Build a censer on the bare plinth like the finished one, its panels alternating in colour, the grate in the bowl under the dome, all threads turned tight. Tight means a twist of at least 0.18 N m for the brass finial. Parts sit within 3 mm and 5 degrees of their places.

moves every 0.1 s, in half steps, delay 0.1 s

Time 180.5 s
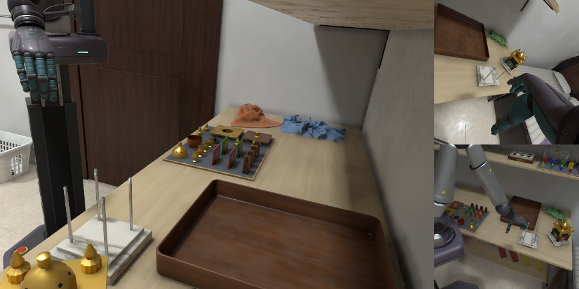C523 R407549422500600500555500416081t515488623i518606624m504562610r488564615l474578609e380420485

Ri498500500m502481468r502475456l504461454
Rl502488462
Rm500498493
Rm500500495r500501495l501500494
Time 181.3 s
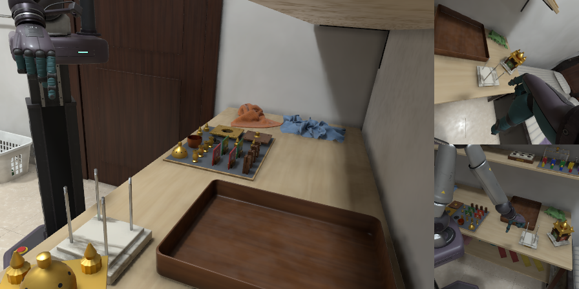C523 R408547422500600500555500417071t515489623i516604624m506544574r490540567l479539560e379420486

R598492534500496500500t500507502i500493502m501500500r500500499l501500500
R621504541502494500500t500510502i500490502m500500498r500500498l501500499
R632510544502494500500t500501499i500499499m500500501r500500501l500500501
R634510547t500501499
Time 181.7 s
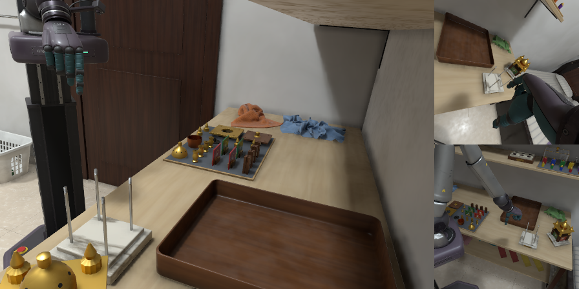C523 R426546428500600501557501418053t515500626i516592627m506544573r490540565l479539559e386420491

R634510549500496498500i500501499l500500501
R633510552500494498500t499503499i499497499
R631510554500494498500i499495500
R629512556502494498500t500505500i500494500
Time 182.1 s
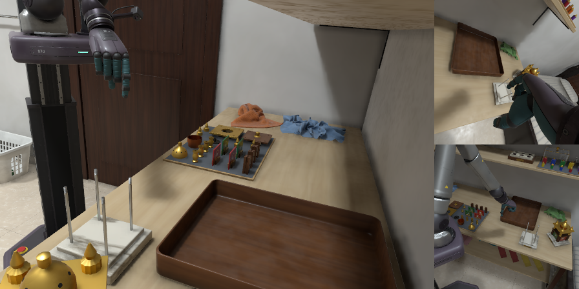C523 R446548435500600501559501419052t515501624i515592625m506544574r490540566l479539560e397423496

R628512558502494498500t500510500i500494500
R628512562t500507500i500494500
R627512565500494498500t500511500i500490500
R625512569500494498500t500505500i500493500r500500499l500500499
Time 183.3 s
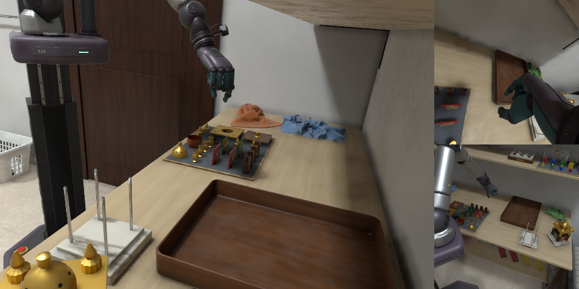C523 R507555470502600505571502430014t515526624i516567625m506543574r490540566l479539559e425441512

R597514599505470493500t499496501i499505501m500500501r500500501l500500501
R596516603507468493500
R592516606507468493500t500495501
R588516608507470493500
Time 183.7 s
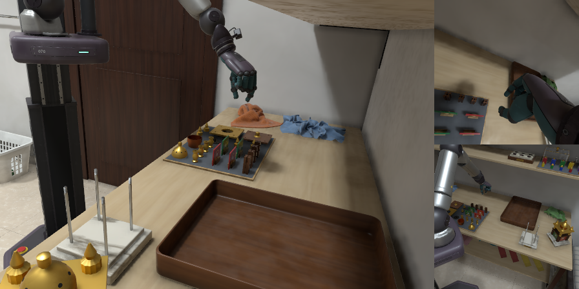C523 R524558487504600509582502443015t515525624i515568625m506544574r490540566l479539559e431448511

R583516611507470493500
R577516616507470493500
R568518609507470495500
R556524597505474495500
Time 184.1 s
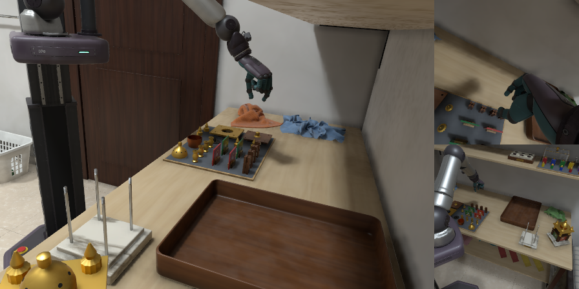C523 R540561508505599514592501460017t515524625i515569625m506544574r490540566l479539559e438459510

R541532571505482495500
R520540544
R507536521502496498500
R499522508
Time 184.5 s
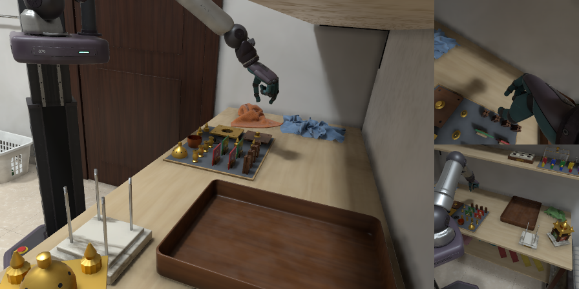C523 R545567517505599516595500468017t515524625i515569625m506544574r490540566l479539559e442467510

hold
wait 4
R496496501
R494496501
hold
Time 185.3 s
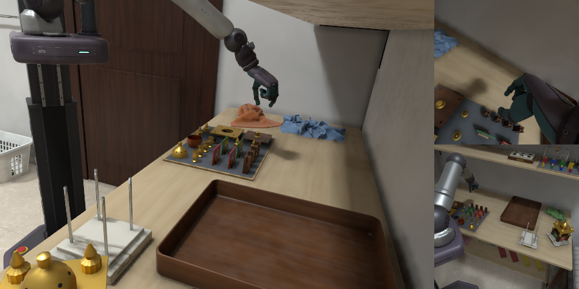C523 R546569518506599516595500468017t515524625i515569625m506544574r490540566l479539559e442468511

hold
hold
hold
R496506501e501514494
R496520501e501526494
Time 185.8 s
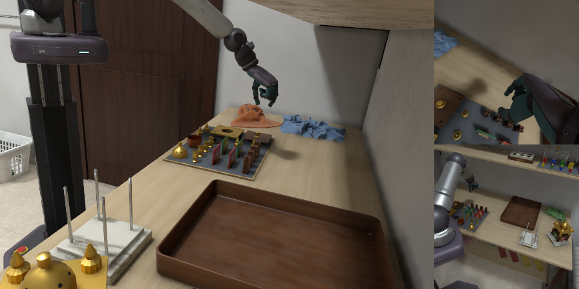C523 R545569518506599516595500468017t515524625i515569625m506544574r490540566l479539559e442468511

R496538501e501544496
R498554500e504558499
R498564500e504566501
R498560500e504564501
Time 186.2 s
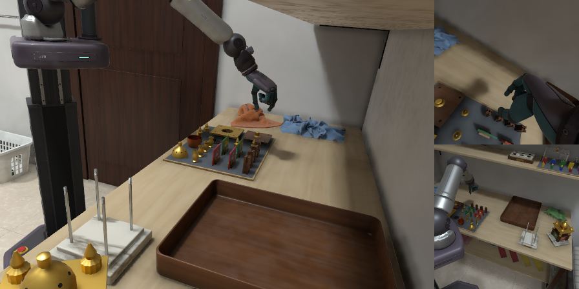C523 R545575518505599516595500468017t515524625i515569625m506544574r490540566l479539559e442476510

R496554501e502560502
R496552501e502560502
R496554501e502562502
R498556500e502562502
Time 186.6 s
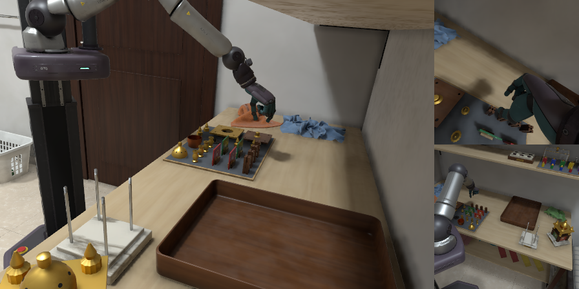C523 R545585518506599516595500468017t515524625i515569625m506544574r490540566l479539559e442485510

R498552500e502560500
R498552500e502558500
R496550501e502556500
R496542501e500550500
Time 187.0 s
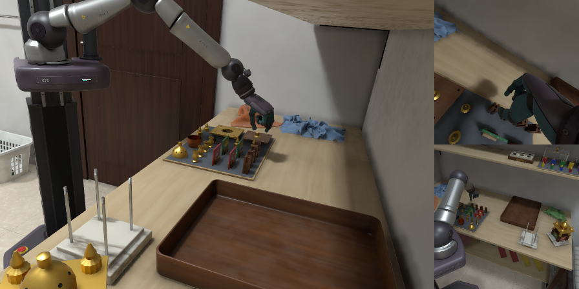C523 R545595518506599516595500468017t515524625i515569625m506544574r490540566l479539559e442494510

R496526501e498538500
hold
hold
hold
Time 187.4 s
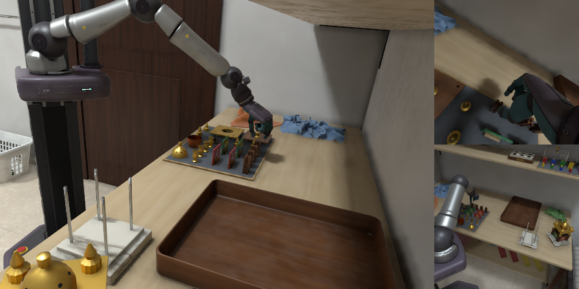C523 R545599518506599516595500468017t515524625i515569625m506544574r490540566l479539559e442498510

hold
hold
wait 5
R497508505
R495518509
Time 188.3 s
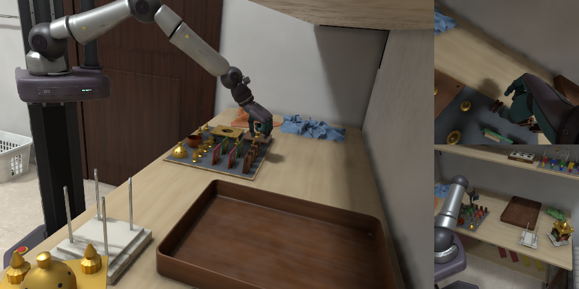C523 R545599518506599516595500468017t515524625i515569625m506544574r490540566l479539559e442498510

R495530509
R497532507
R496534503
R498530500
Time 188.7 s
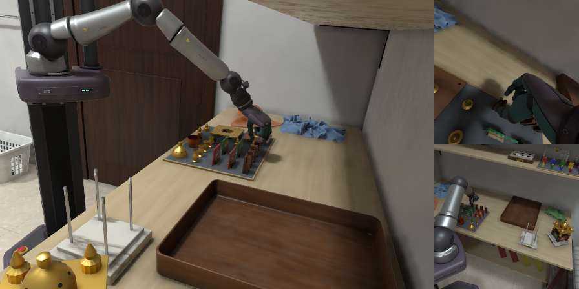C523 R545604519505599516595500468017t515524625i515569625m506544574r490540566l479539559e443501511

R498520500
hold
R496502501
hold
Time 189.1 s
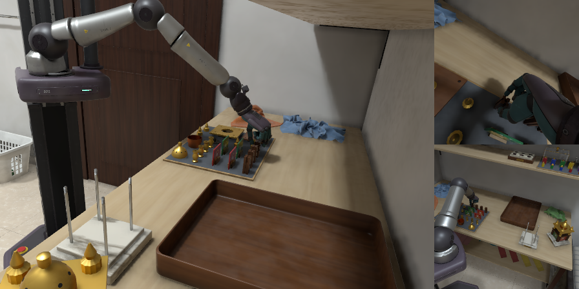C523 R545608519506599516595500468017t515524625i515569625m506544574r490540566l479539559e444504512

Rt500506500i500496500
hold
Rt500506500i500495500
Rt500505500i500495500
Rt500504500i500495500
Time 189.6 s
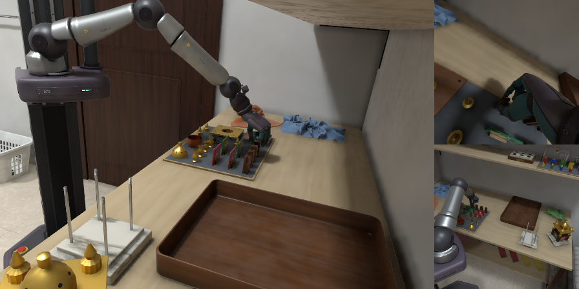C523 R545608519506599516595500468010t515529625i515565625m506543574r490540566l479539559e444504512

Rt500502500i500495500
Rt500504499i500496499
Rt501511496i502490496m500500497r500500498l500500498
Rt502518494i503485494r500500497l501500497
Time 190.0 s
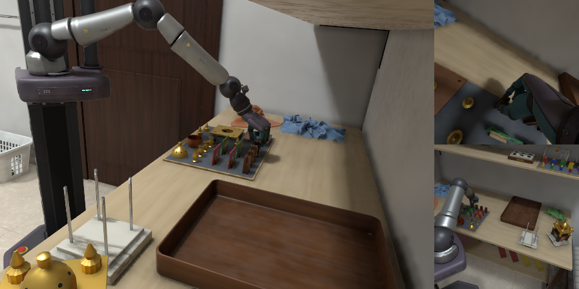C523 R545607519506599516595500468007t515531625i515562626m506544574r490540566l479539559e444504512

Ri503484494m500500497
Rm500500497r500500497l501501497
Rm500500497r500500497
R498496500m500500497l501500498
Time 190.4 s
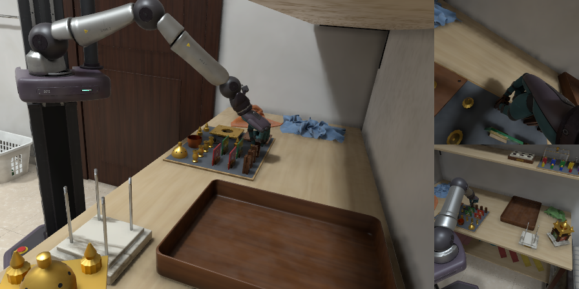C523 R545608519506599516595500468005t515532624i516561625m506544571r490540563l479539556e444504512

R498482500m500500497r500500497l500500498
R498468500
R498456500m500500497r500501497l500500498
R496456501
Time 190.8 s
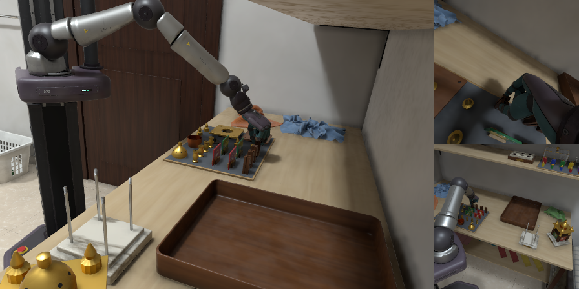C523 R545606519506599516595500468005t515532624i516561625m506544567r490540560l479540554e443502512

R498466500m500500497r500501498l500501498
hold
hold
Rm500501499r500501499l500501499
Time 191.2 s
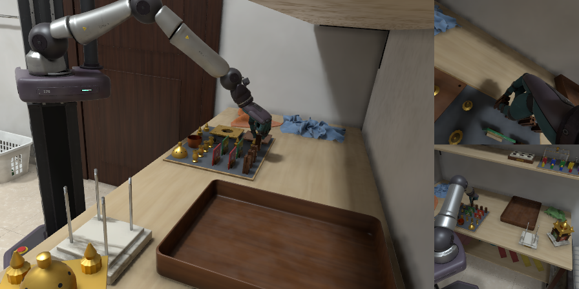C523 R545600519506599516595500468005t515532624i516561625m507544564r490541557l478541552e442499511

hold
hold
R496476501r499502499
R495452497
R491422477
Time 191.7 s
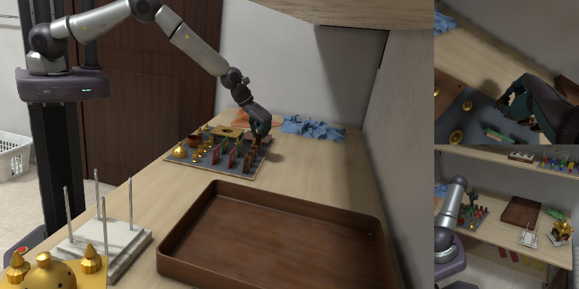C523 R545599519506599516595500468006t515533624i516561625m507545563r490542556l478542551e442498511

R485410452
R476418415
R467440385
R461460366
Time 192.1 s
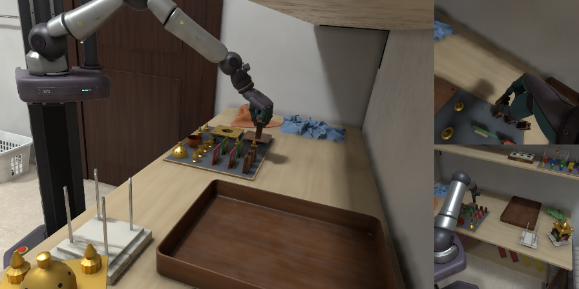C523 R543586510506599516595500468006t515533624i516561625m507545563r490543556l478542551e437490506

R456470361
R450474364
R446474364
R442474365
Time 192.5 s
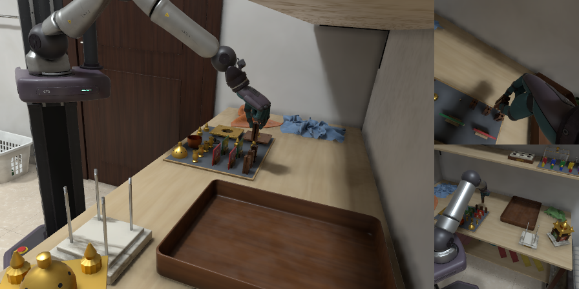C523 R536581487506599516595500468006t515533624i516561625m507545563r490543556l478542551e431485489

R438472365
R434472368
R431474371
R427474373
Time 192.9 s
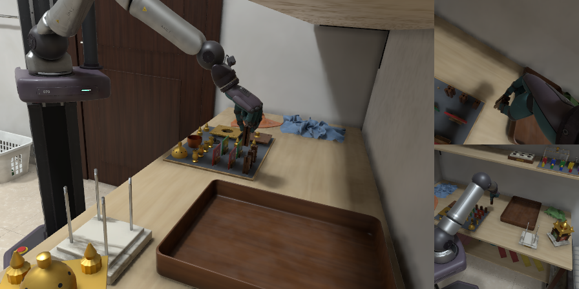C523 R526577465506599516595500468006t515533624i516561625m507545563r490543556l478542551e421482474

R423474374
R420474376500502500500
R418474378e419506427
R414474381
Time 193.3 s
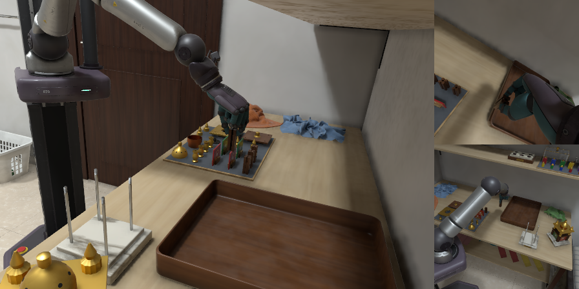C523 R514573444506599516595500467006t515533624i516561625m507545563r490543556l478542551e409481461

R410474384
R407474384
R405474386
R401474389t503517495
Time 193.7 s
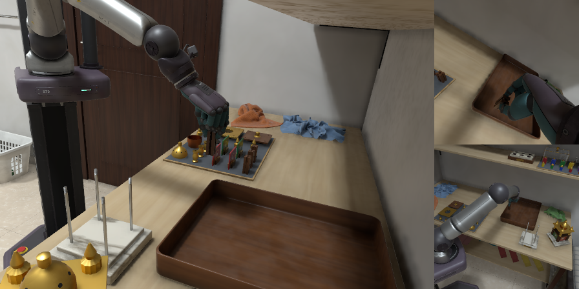C523 R500569425506599516594500467006t515533624i516561625m507545563r490543556l478542551e395482450

R399474391500502498500
R396476396
R394476398
R393476400
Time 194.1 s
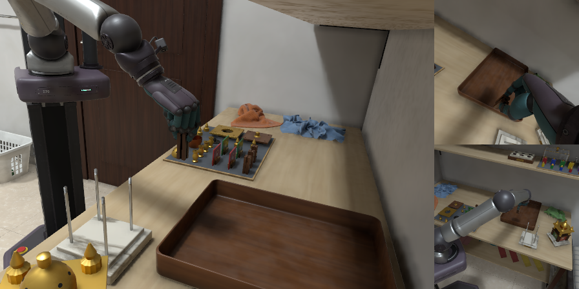C523 R482564405507599516594499466005t516533624i516562625m507545563r490543556l478542551e378484443

R393478402
R403486415
R419498431
R445518457
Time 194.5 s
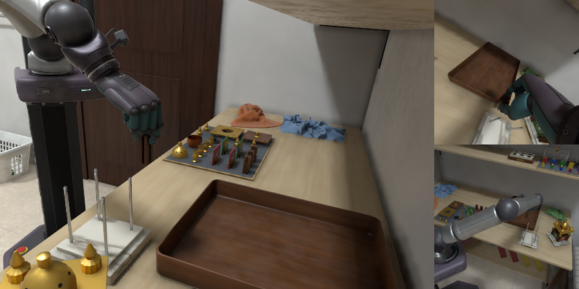C523 R467562391507599516594499466005t516533624i516562625m507545563r490543556l478542551e369486440

R471530478
R487530494
hold
R498506500500502500500
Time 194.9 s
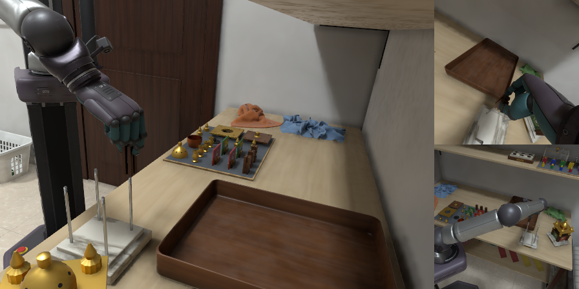C523 R462566387507598516594499466005t516533624i516562625m507545563r490543556l478542551e365490438

hold
hold
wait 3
R501498504
hold
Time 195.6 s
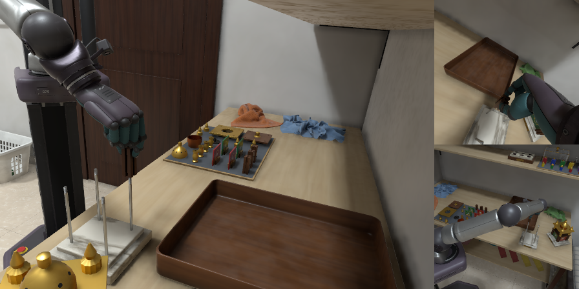C523 R462567387507598516594499466005t516533624i516562625m507545563r490543556l478542551e365490438

hold
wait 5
R498500502500498500500
R497500505498496500500
R497504505498494500500
